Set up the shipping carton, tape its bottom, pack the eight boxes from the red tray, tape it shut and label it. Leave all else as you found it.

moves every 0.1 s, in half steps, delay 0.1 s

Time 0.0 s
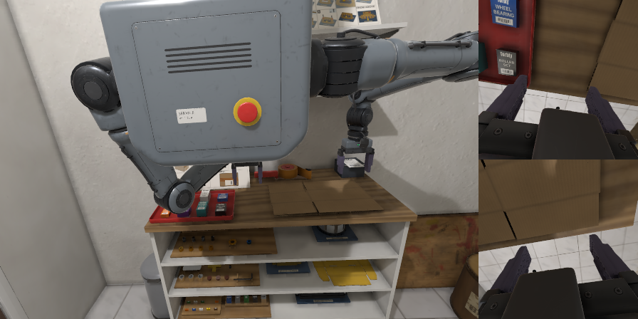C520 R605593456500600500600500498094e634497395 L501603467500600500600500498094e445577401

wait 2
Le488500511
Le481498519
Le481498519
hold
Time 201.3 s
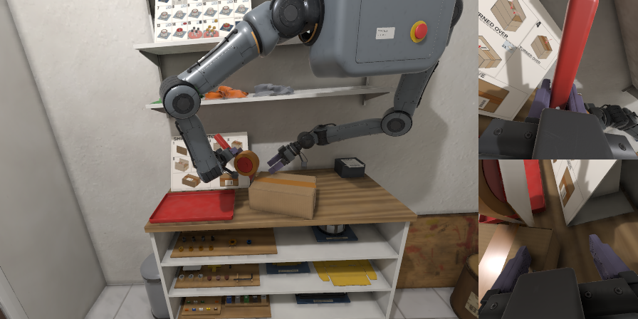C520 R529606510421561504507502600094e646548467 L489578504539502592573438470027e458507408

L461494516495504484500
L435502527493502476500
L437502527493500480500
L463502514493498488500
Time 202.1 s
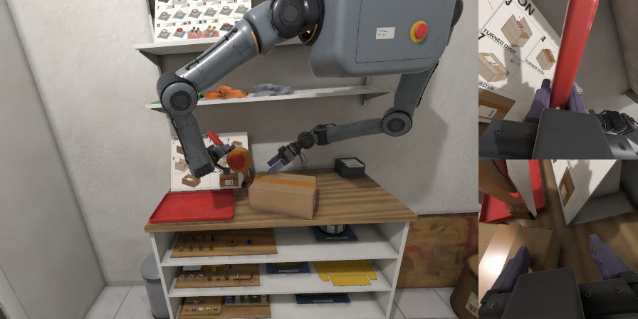C520 R529606510421561504507502600094e646548467 L479576508540502592569434471027e457506409

hold
R508514496 L498498498496502496500
R516480497506504494500 L480492493481510479500
R528444501508512494500 L457486486464518464500
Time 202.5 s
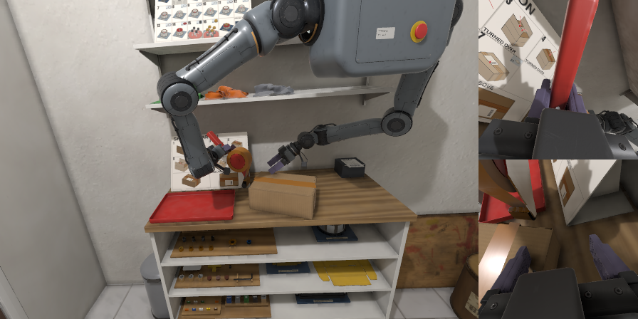C520 R529606510421562504507502600094e647548467 L479576508541502591568432471027e457505409

R558442507514528493500 L443480485458522456500
R599468511519544489500 L445480487456520456500
R625482510523552487500 L461488488454516458500
R629482512523556489500 L474490495456510464500
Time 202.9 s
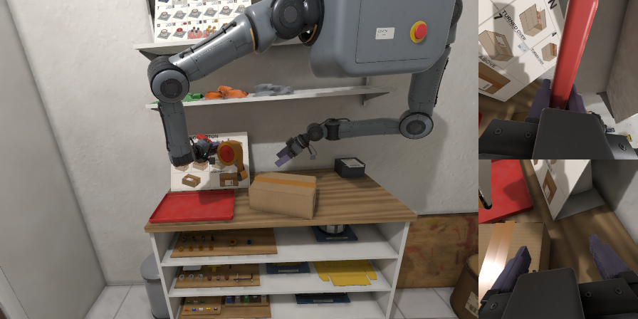C520 R543596511428565525526492596094e660549455 L469573504557514581540409487027e452495410

R631482514523556489500 L494498508461500476500
R635484512523558487500e534480414 L521510517463490488500
R639484509523558487500e512482415 L555526529466480500500
R639484507523558487500 L578536538469470512500
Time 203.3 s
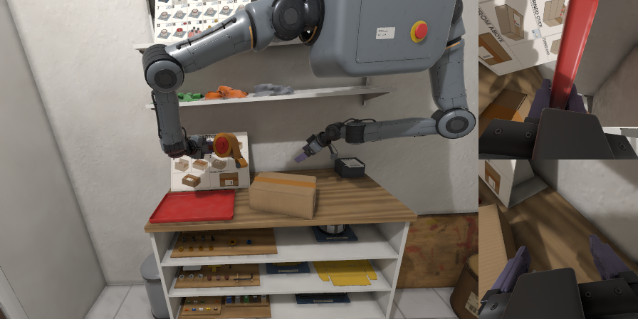C520 R575592514456562565565472571094e675544433 L469574507559529575522405520027e449487411

R633484508523556487500 L594540544469466518500
R620484504521550489500 L600542545467464520500e505524516
R596490503516542497500 L604542545467462522500e513552529
R576498502512534507492 L606542545467462522500e526580541
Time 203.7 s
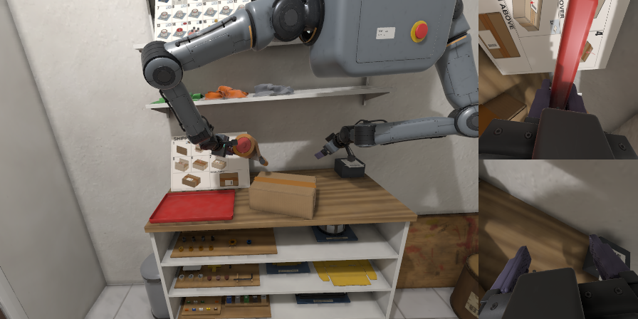C520 R599588515486554583581458540094e674541423 L487582515535552578526415545027e449489412

R562504501511530518500 L606542543467462520500e543606556
R556510499511526527485 L606540543467462520500e562618573
R550518498512524541500 L608538543467460522500e586626590
R548522500512524551485 L608538543467460522500e613622601
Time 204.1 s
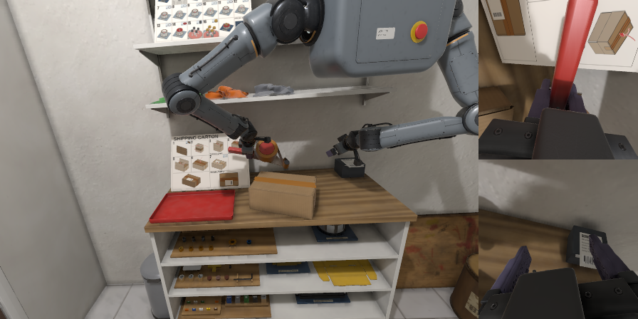C520 R614589514500546589593467517087e676539418 L510592524501574567523434572027e459510424

R544528498513522561500 L610538541469460520500
R540532496513520569492 L604536539469464518500
R534534496513518569500 L586542534470472509500
R528532497511514568493 L559550529474484499500
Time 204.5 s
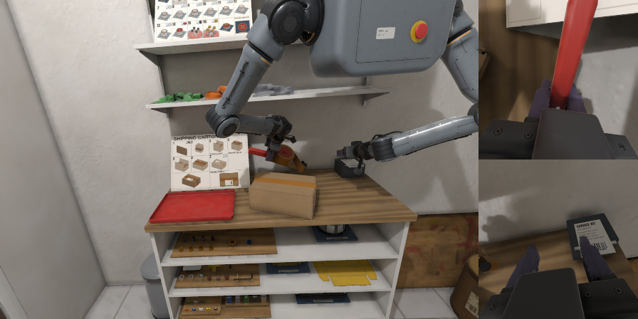C520 R624595514497535593599511499064e682535416 L532601533469585543509458590027e487534446

R520530495511512564500 L525560523479496487500
R522528495511512560493 L503566518481504477500
R522528495511512560500 L493564514483506473500
R526526497511514560493e472510497 L495558514483504471500
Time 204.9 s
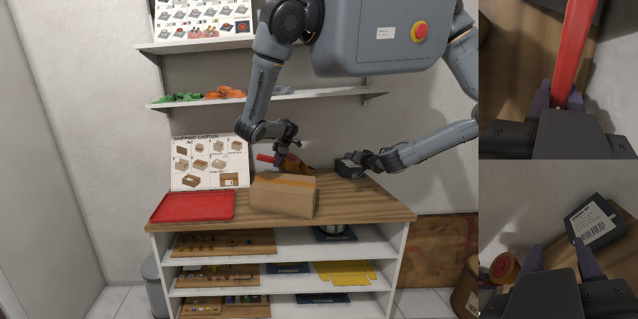C520 R629602513492524597582557493050e681535414 L540614538473593524502475597027e508542450

R526526499511514560500e464512498 L498554510481504471500
R526526499513512559493 L500548506481504473500
R526528497513512559500 L500546506481502475500
R528528497511512560492 L500544506481502477534
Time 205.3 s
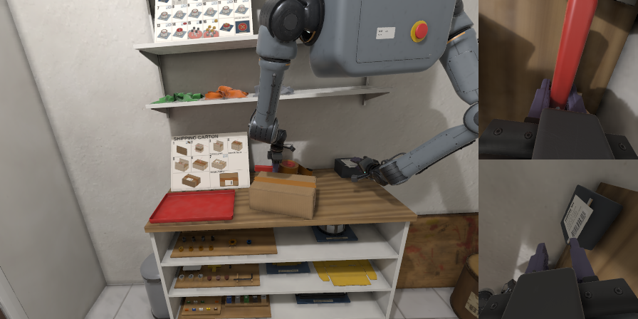C520 R635607512494511599548588493036e672537413 L539627540493599510502491600027e520543454

R528528499511512560500 L504524504489502484500
R526526497511512556500 L502506502498500494500
R514518495506508534500
R504506498
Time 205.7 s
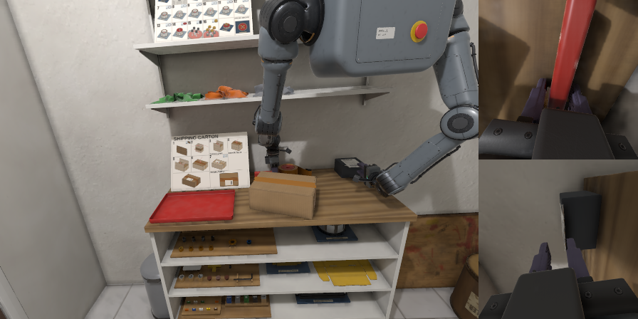C520 R641613511501500600505600500028e659541414 L539633541504600500502500600045e524540462

hold
hold
hold
hold
hold
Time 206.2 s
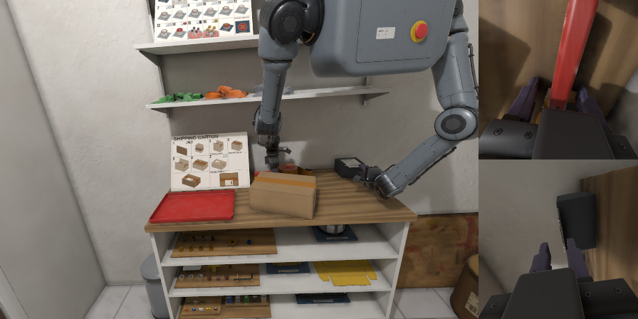C520 R642614511502500600501600500028e657541414 L539633541504600500502500600061e524540462

hold
hold
hold
L498500500
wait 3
R501502522
R502506544
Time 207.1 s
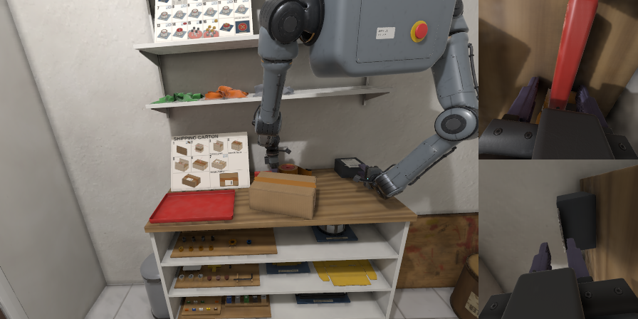C520 R642614511502500600501600500028e657541414 L539633541504600500502500600061e523540462

R503506554 L500498502
R500506548
R499504528
hold
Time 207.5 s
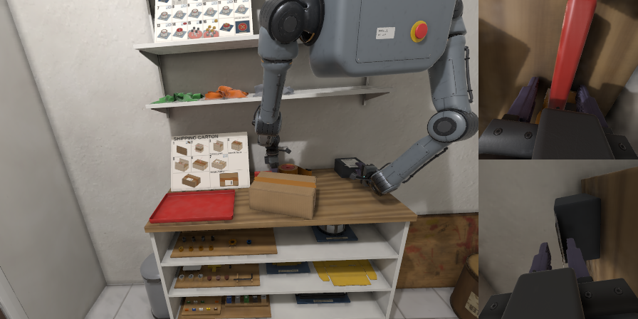C520 R642616521502500600501600500028e657544421 L539633541504600500502499600061e523540462

hold
R500500498500500502472
L500500500
hold
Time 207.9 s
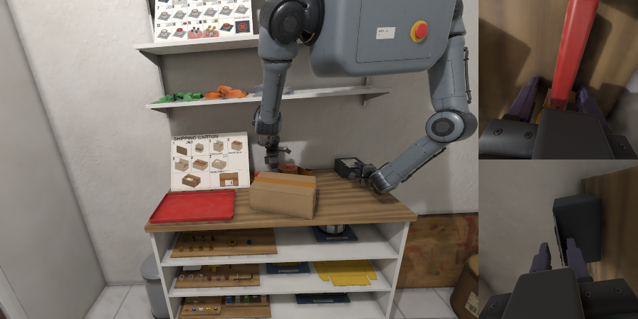C520 R642616522502500600500600500028e657544421 L539633541504600500502500600061e523540462

hold
hold
hold
hold
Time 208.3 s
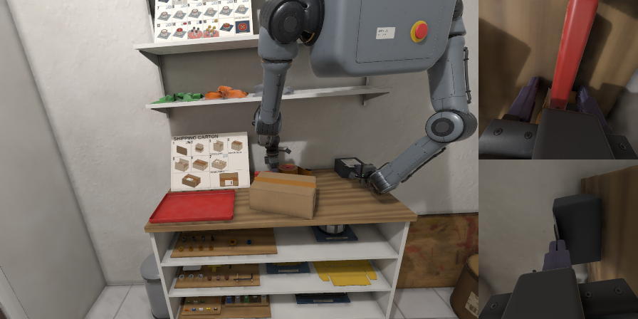C520 R642616522502500600500600500000e657544421 L539633541504600500502499600061e523540461

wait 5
R500480490 L500460500
R499458480 L498420498504504502500e494518462
R498452468 L487420487515518511500
R498452466e538474458 L477438477523532521500
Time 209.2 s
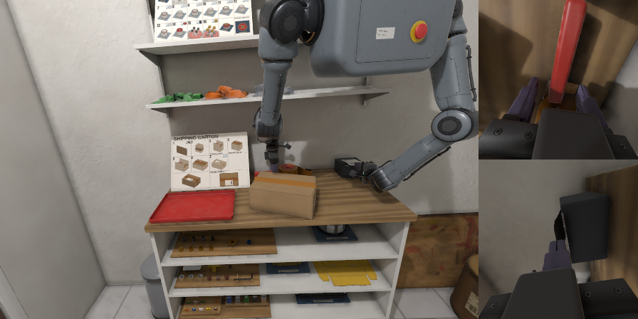C520 R642611520502500600500600500000e660542417 L539624541504600502503498600061e523542457

R498452460500500500500 L475448473531542525500
R500452454 L477452473533546524500
R500452450 L480458469531546525500
R500456456 L484462469531546523500
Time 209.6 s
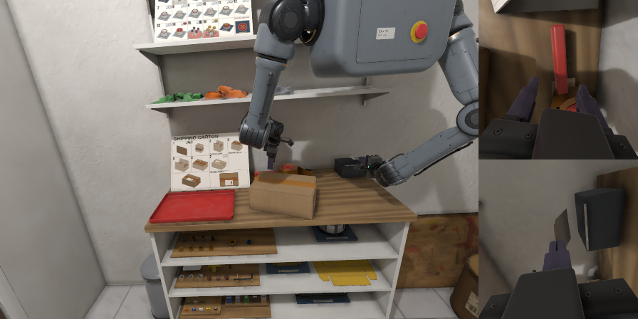C520 R642600512502501600500600499000e667536407 L534611536491596525533479592061e506544442

R501472474 L486464465527548519500
L486464457523550519500
L488464451521552517500
L489466444519556515504
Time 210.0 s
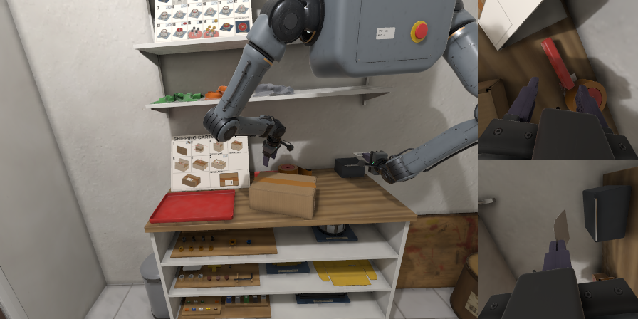C520 R642594505502500600500600500000e670531401 L531603528490587549567470568061e479531436

L493466438515560515500e423420472
R500500500 L495468432513562515506e434422465
L495470428511564514500
L496472422507566514508
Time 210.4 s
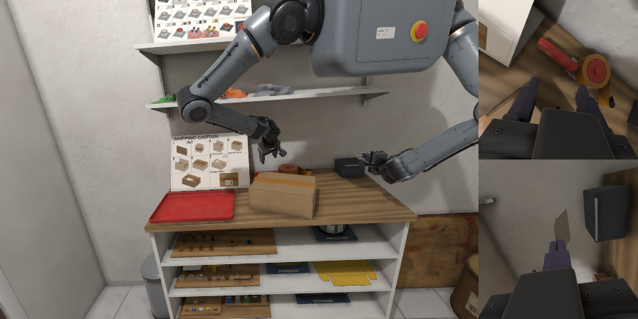C520 R642594506502500600500600500000e670531401 L529595514505580560592474528061e461514430

L498472422505564514500
L498474424505562514500
L498474422505562514500
L498476420505562512504
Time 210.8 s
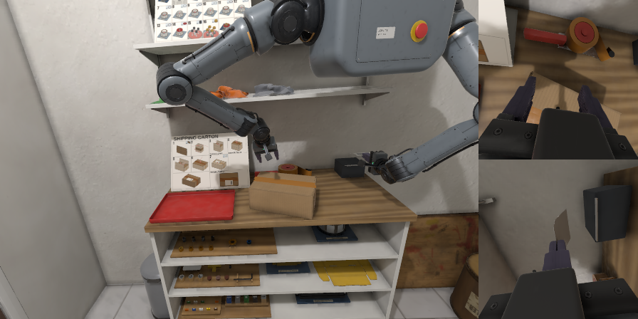C520 R642594506502500600500600500000e670531401 L528589497525578557597484479069e452498420

L496476422505562512500
L494474422505564514500
L494474420505562514500
L494478426503558512500
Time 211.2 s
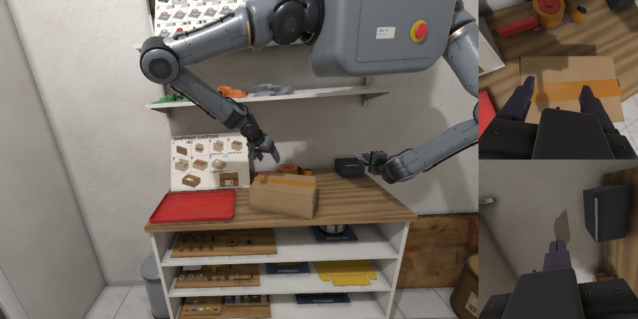C520 R642594505502500600500600500000e670531401 L527583479542580544577495436073e448482413

L498488454500536508500
L499496486500512502500
hold
hold
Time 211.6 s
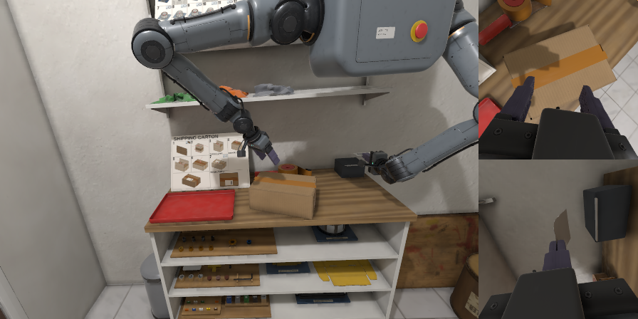C520 R642594505502500600500600500000e670531401 L526580469548582532556500417073e447475409

hold
hold
R447484481502478506500
R394470461503458514500
R378466452503450516500e559488513
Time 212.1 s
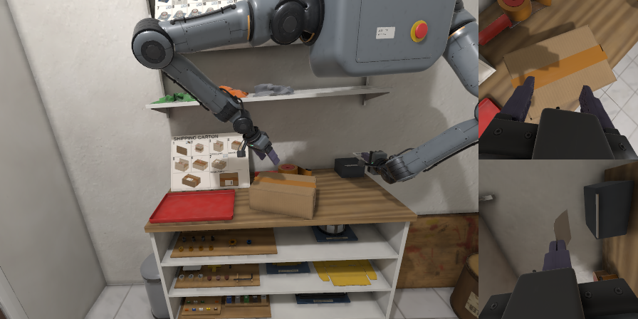C520 R637593504496499600498600501000e672530401 L526580469548582532556500417073e447475409

R376464454505448516500e557496527
R376462452505448518500e550502538
R375462450505448518500e542508544
R377462448505448516500e532516551
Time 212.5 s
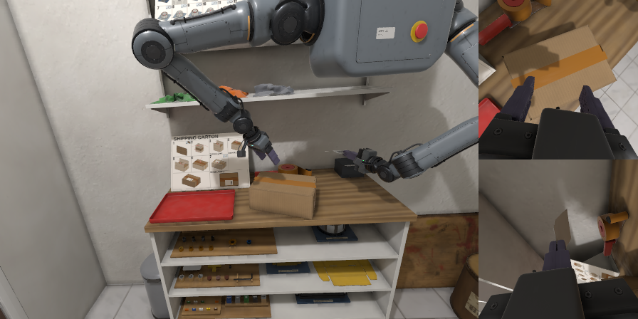C520 R610585494460494591485599500000e683528405 L526580469548582532557500418073e447475409

R379462448505450516500e525520559
R383470448502452510500
R387480449500454502500
R394492451498460490500 L500500500
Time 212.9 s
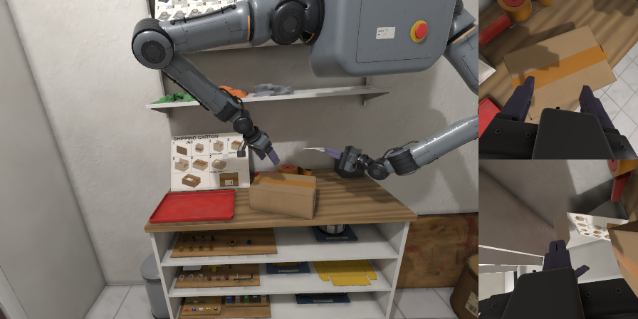C520 R583578483431486571475597495000e688532416 L526580469548582532557500418073e447475409

R400504451495464480500
R408518452494470468500
R416530456494476456500
R422540458492480448500
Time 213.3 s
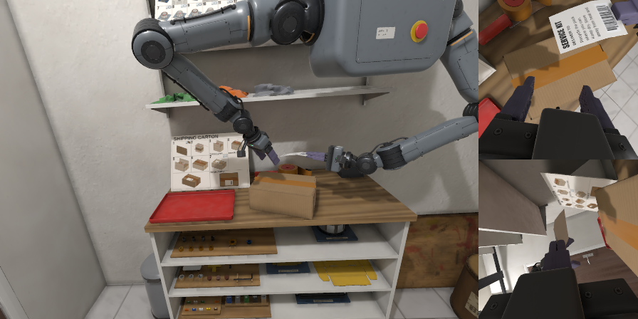C520 R562578472414499551491599487000e686537425 L526580469548582532557500418073e447475409

R430544459491484444500e456520498
R446546465494488452500
R463546474494490464500
R481552481495494476500
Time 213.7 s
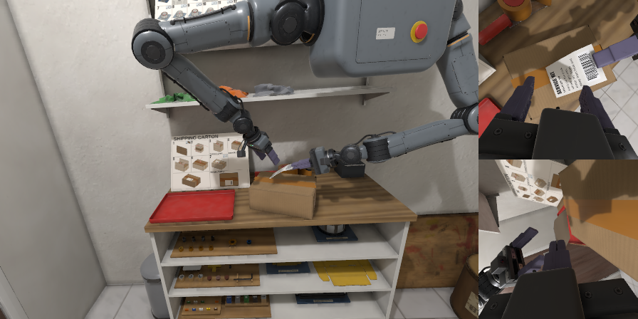C520 R545589463416538538533593482000e675542424 L526580469548582532557500418073e447475409

R494558490497498488500
R504558494500498494500
R508552496500498498514
R504530498
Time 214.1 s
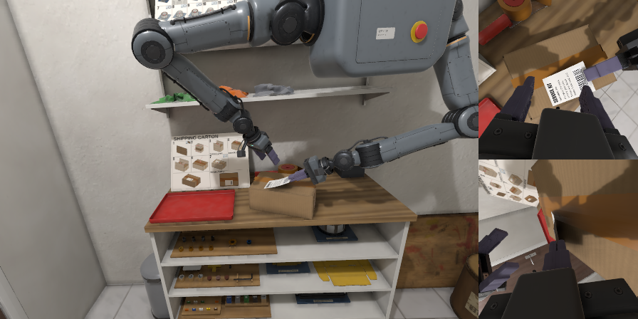C520 R544600461419545536542589482000e671543424 L526580469548582532557500418073e447475409

hold
R500500500
hold
hold
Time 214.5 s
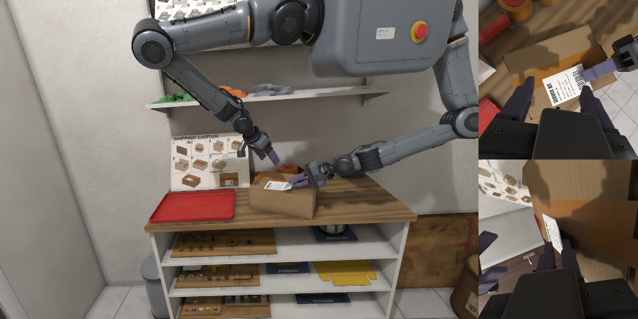C520 R544604461418545536542589482014e670543425 L526580469548582532557500418073e447475409

hold
R524496491
R545492480
R561484473
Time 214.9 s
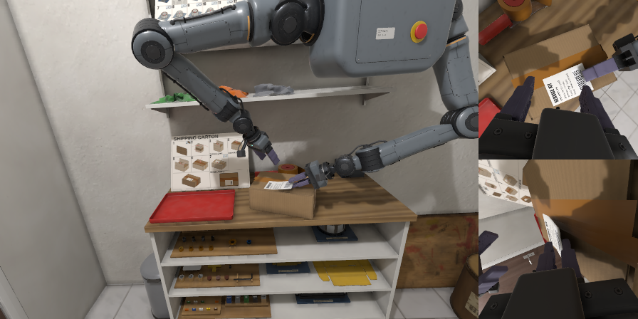C520 R548603459418546535542589482014e675541423 L526580469548582532557500418073e447475409

R561476475e560472493
R563470475e566468493
R569466471e568462491
R571464469e568458491
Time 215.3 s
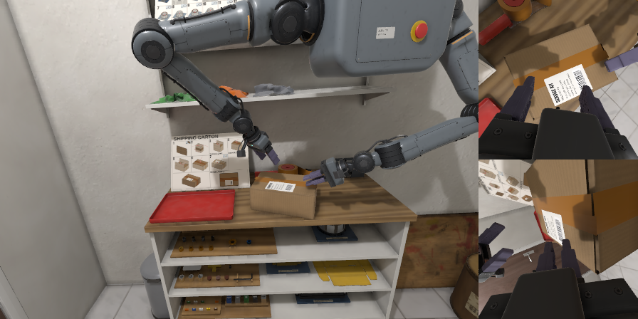C520 R562598454418546535542589482014e689534421 L526580469548582532557500418073e447475409

R565464471e562458495
R539478484
R512494495
hold
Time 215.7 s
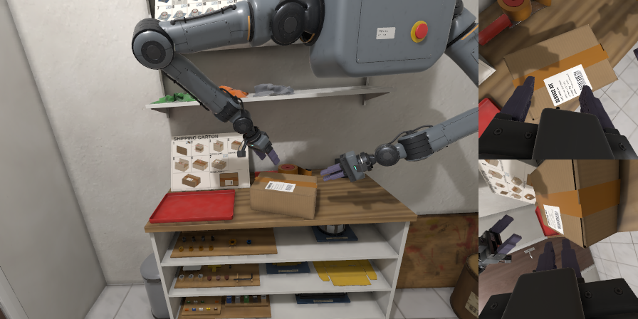C520 R573592448418546535542589482014e698528421 L526580469548582532557500418073e447475409

hold
L516536493
L529570487
L537582484
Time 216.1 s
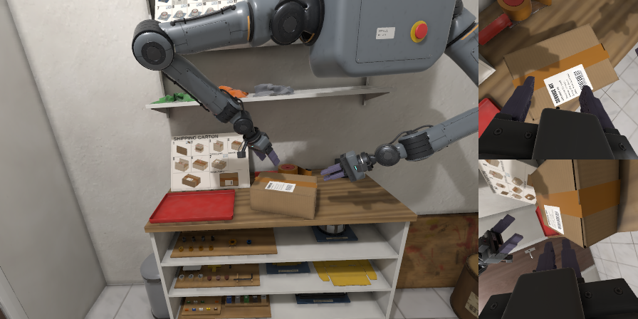C520 R572592448418545536542589482014e698528421 L527583469547582532557500418073e447478410

L533578486
L527568487e517560519
L522554491e515546517
R500500500 L512538495
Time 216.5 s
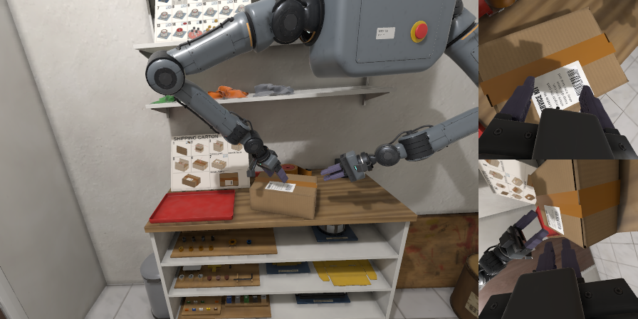C520 R573592448418546536542589482014e698528420 L534600465548582532557499418073e451493414

L504524496
L500518498
L498514500
L500512500500500502503
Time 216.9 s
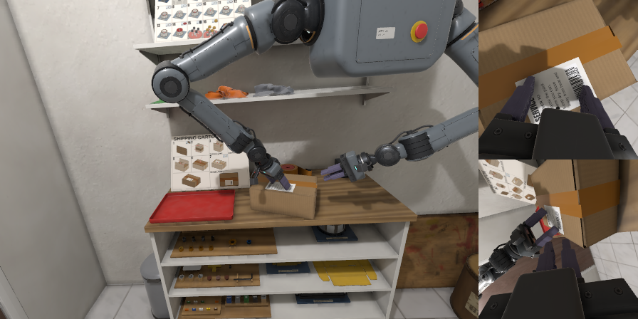C520 R573592448418546536542589482014e698528421 L536606465548582533557500418072e452498416

L500512500500500502460
L500512500500500502460
L500512500500500502460
L502512498500500502460
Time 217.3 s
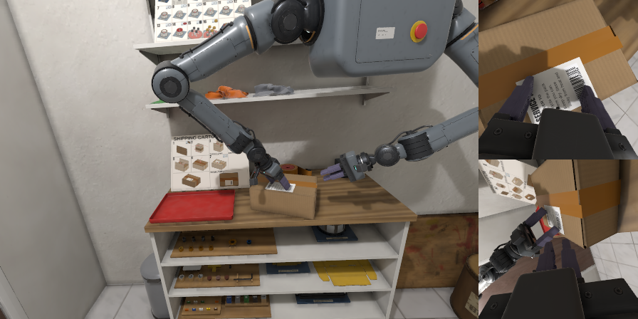C520 R572592449418545536542589482014e698528421 L536606465548581533557500418075e452498416

L500514500500500502460
L500514502500500502460
L500514504500500504460
L500514504500500504464
